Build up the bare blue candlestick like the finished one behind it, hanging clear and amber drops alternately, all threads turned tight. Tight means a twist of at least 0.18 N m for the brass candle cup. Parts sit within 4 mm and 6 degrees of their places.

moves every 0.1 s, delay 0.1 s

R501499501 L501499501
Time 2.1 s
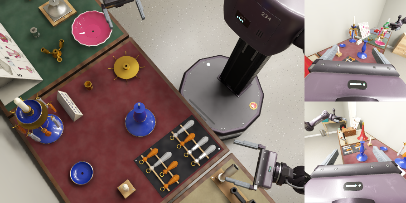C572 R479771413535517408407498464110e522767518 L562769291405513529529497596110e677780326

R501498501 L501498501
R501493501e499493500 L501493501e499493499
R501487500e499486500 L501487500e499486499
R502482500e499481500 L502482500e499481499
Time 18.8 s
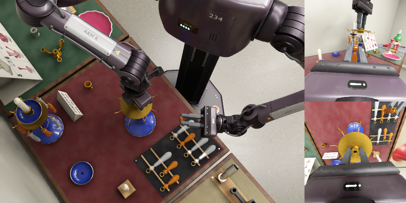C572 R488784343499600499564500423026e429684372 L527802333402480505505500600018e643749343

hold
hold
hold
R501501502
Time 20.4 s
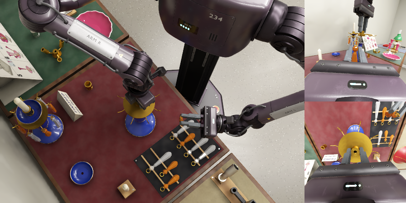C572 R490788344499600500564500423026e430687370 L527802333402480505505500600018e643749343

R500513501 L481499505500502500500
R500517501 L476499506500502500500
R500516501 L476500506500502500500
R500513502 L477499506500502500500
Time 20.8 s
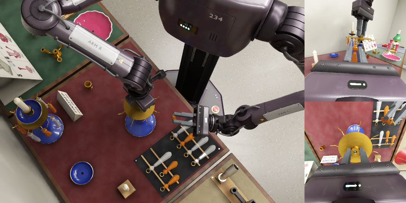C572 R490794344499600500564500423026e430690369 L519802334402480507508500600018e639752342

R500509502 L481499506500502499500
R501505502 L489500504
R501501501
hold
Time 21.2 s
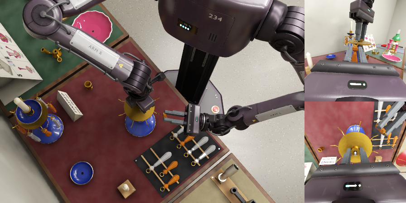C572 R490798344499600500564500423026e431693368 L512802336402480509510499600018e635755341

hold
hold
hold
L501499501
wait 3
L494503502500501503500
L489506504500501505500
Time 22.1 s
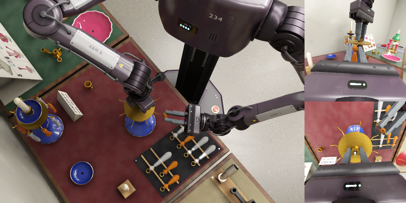C572 R490798344499600500564500423026e431693368 L512802336402480509510499600018e635755341

L487507505500501506500
L488507505500500505500
L490507504500500504500
L494507504501500504519
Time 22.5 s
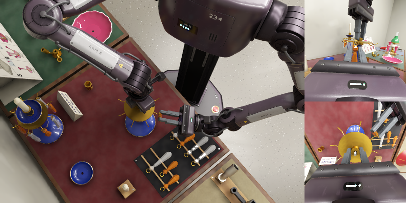C572 R490798344499600500564500423026e431693368 L507805337404473511511500599018e627761343

L497504502
hold
hold
hold
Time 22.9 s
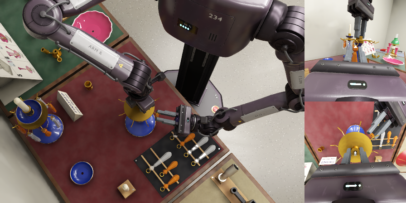C572 R490798344499600500564500423026e431693368 L505807338405469510511500599018e623763344

hold
hold
hold
hold
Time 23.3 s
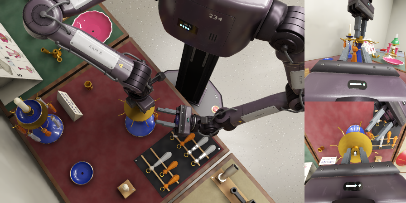C572 R490798344499600500564500423026e431693368 L505807338405469510511500599037e623763344

hold
L513505498501498495500
L525511495503496489500
L526513490504494485500
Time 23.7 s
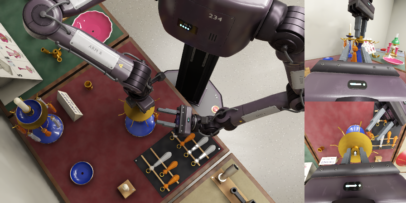C572 R490798344499600500564500423026e431693368 L507808337404472509510498600037e625762344

R501499501500501500500 L519512484504493484500
R500499501500505500500 L512511480504493483500
R500499501500510500500e501499499 L507510478505493483500
R500499501500512500500 L504509477505493483500
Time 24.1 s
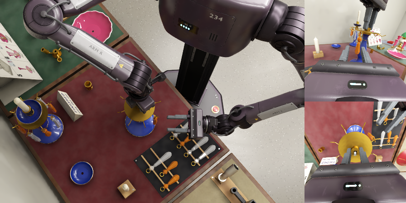C572 R490798344499600500562500421025e431693368 L516813330400496498499491600037e636755344

R500499501500512500500 L502509477505493483500
R500499501500512499500 L500509477505493483500
R500499501499512500500 L499510477504493483500
R500499501499512500500 L498509479504493484500
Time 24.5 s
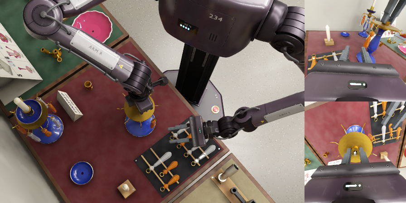C572 R490798344500600500546500411025e430693368 L517818320403522488485485598037e640750341

R501499502500511500500 L497508481504494485500
R501499501500512500500 L496507486504495488500
R500499501500512500500 L496505489503496490500
R500499501500512500500 L495505489502496490500
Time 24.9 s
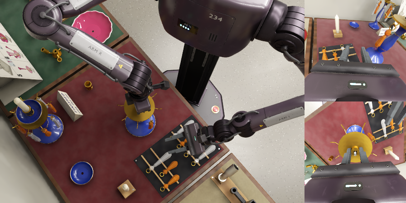C572 R490798344499600500529500404025e430695368 L516822311412543482473484595037e639750338

R500499501500511500500 L493506488503495488500e489508496
L491507486504494485500
R500499501499502500500 L489508485505494484500
L486509486505493483500
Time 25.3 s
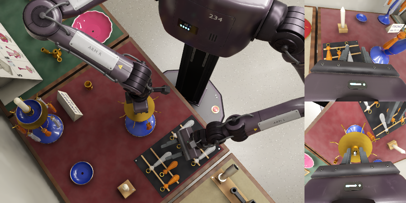C572 R490798343499600500515500401025e430695368 L513825305423560478463485592037e635753336

L485509487505493483500
L485508489505493483500
L485508490505493482500
L486509491504493482500
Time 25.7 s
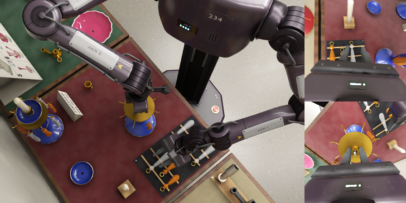C572 R490798343499600500514500401025e430696368 L506829299443579477450489586037e621759331

L489512492504493483500
L494517495504494485500
L498518499503495488500
R501499501500500500500 L501511501502497494500
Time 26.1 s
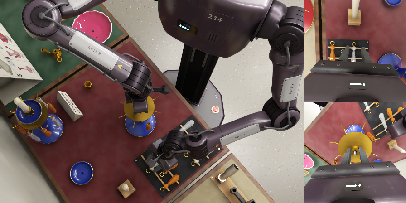C572 R490798343499600500514500401025e430695368 L501835295467592478440498580037e603763328

L501503501
L502500500500500500500
L501499501
hold
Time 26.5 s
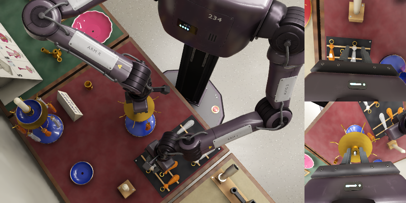C572 R490798343499600500514500401025e430696369 L501838295473594479438500578037e599764329

hold
hold
hold
L501513500
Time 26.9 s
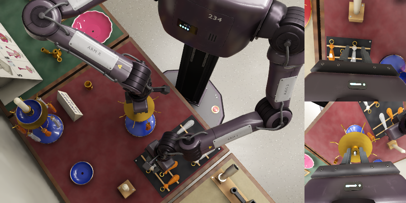C572 R490798343499600500514500401025e430695368 L501838295473594479438500578037e599764329

L501526500
L501526500
R501499501 L501518500e493502503
L501509500
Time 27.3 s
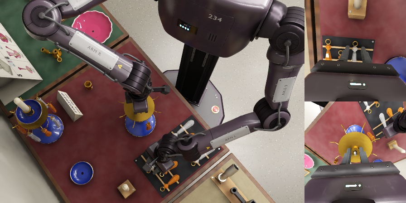C572 R490798343499600500514500401025e430696368 L501846295473594479438500578037e597764328

hold
hold
L501499501500500500464
L501500501
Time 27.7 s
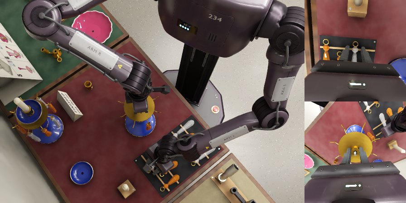C572 R490798344499600500514500401025e430695368 L501849295473594479438500578037e596764329

hold
hold
hold
hold
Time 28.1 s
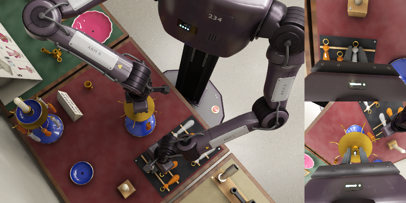C572 R490798344499600500514500401025e430695368 L502849295473594479438500578018e596764329

hold
hold
L501482502499500501500
L502466504499501503500
L505463510497503508500
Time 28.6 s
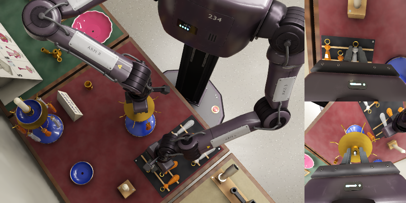C572 R490798343499600500514500401025e430695368 L501844295471593478438500579018e598764329

L507468516494505513500
L508475520494505516500
L508481521494506517500
L508484522493506516500
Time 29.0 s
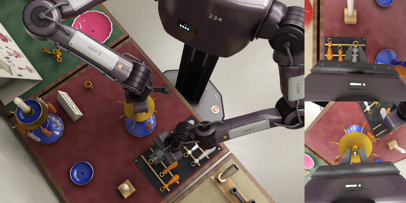C572 R490798344499600500514500401025e430695368 L504831302452584474444494583018e614761329

L508485521493506516500
L508485521493506517500
L508485521493506517500
L509484521493505516500
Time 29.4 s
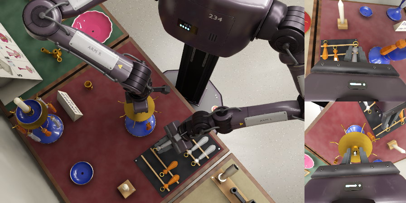C572 R490798344499600500514500401025e430696368 L508825311431567472454490588018e628755332

L509484521493505516500
L509484522493506517500
L509484522494506517500
L509484522494506516500
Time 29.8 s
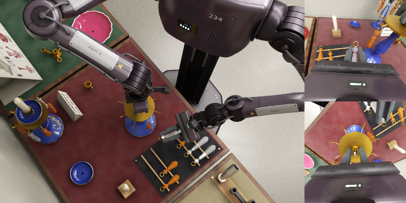C572 R490798344499600500514500401025e430696368 L512818320415544472465489593018e637751336

L509484522493506516500
L509484522493505516500
L510484523494505516500
L510483523494506517500
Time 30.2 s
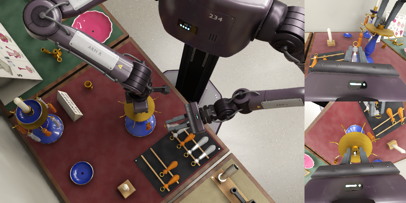C572 R490798343499600500514500401025e430696368 L516811330405520477475492596018e641749340

L510483523493506517500
L506484521493506516500
L499485518494506516500
L487489512495505514500
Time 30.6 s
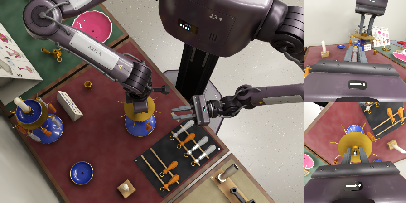C572 R490798344499600500514500401025e430696368 L519804339401494485485496599018e641750343

L479493506496504511500
L485496502497502506500
L495499501
hold
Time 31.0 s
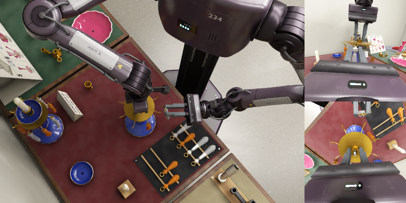C572 R490798343499600500514500401025e430695368 L513801340403480490490500599018e635756344

hold
hold
hold
hold
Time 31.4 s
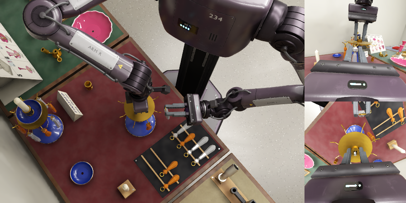C572 R490798344499600500514500401025e430696368 L513801341403480490490500599018e634756344

hold
L499500496500505500500
L497501492500509500500
L493502493500509502500
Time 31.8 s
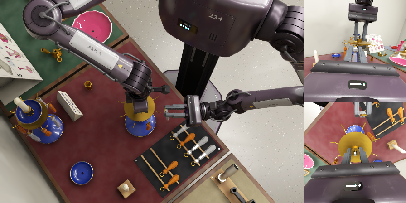C572 R490798344499600500514500401025e430696368 L513802339402480495495500600018e634756343

L490503498500506504500
L488505502500503505500
L489506504500501505500
L491507504500500505500
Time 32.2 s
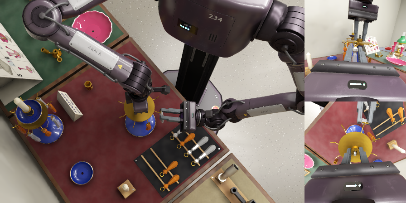C572 R490798343499600500514500401025e430695368 L508804338404474503503500600018e629759340

L493508503500499504519
hold
hold
hold
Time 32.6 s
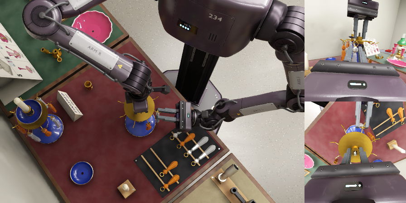C572 R490798344499600500514500401025e430696368 L506806339405469502502500600018e623763343

L500500501
hold
hold
hold
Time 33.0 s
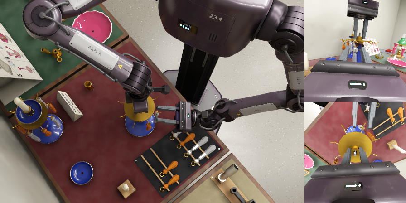C572 R490798344499600500514500401025e430696368 L506806339405469502502500600037e623763343

L508503500502499495500
L516507499503497489500
L520510498504495486500
R501499501500501500500 L519511497505494485500
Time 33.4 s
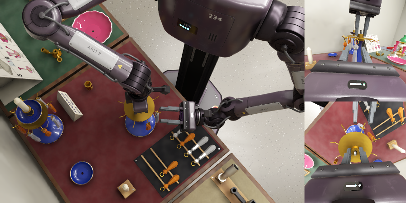C572 R490798344499600500514500401025e430695368 L510808338402480498499497600037e628760342

R501499501500505500500 L516511495506494484500
R500499501499510500500 L513511494506494484500
R500499501499512499500 L511511493505494484500
R500499501500512499500 L510510492504494485500
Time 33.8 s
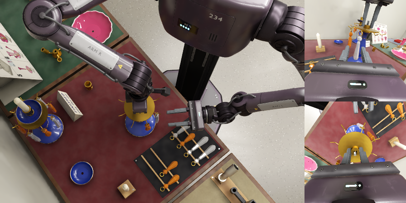C572 R490798344499600500504500400025e430696369 L517814336401505488488489599037e637753341

R500499501500512500500 L507508493504495487500
R501499501500511500500 L505506495503496490500
R501499501500511500500 L504505495503496490500
R500499501499512500500 L505507494504496489500
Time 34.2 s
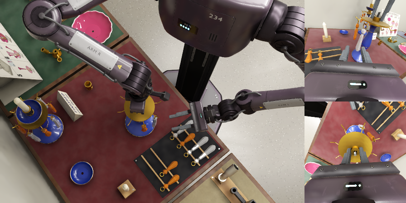C572 R490798343499600500487500401025e429697369 L520817332405524482478487597037e641749340

R500499501499512500500 L507509492505495487500
R500499501500512500500 L508510492505494485500
R500499501500512500500 L508510491505494484500
R500499501499512500500e500498499 L508509491505494483500
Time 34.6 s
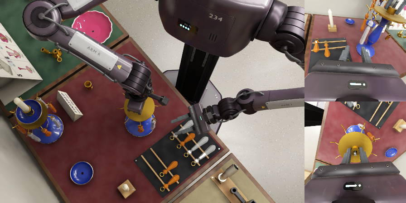C572 R490798343499600500468500405025e429698369 L523822329413545477468485593037e643746339

R500499501499512500500 L508509491505494483500
R500499501500511500500 L508509492505495485500
L507508494504495487500
L506506495503496490500
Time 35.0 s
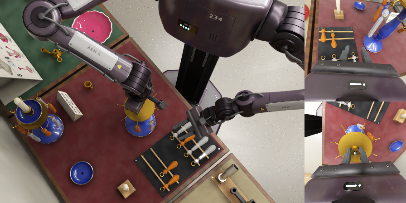C572 R490798343499600500453500412025e429698369 L526826324429565474457488589037e643745336

R501499502499500500500 L506505496503497490500
L507506495504496489500
L507508494505495487500
L508511494505494485500e489510498
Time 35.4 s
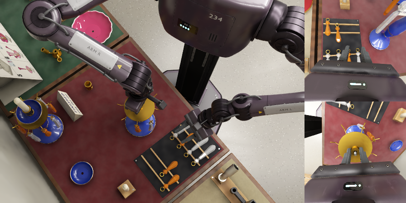C572 R490798343499600500453499412025e429698369 L529829322442578475449490586037e642745335

L508514496505494483500e485514500
L507515498506494484500
L505514498505495486500
L505513500503496488500
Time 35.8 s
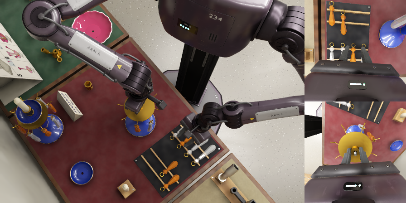C572 R490798344499600500453499412025e429698369 L532835320465591477440497580037e636750334

L503507501502498493500
hold
L501500502500500500500
hold
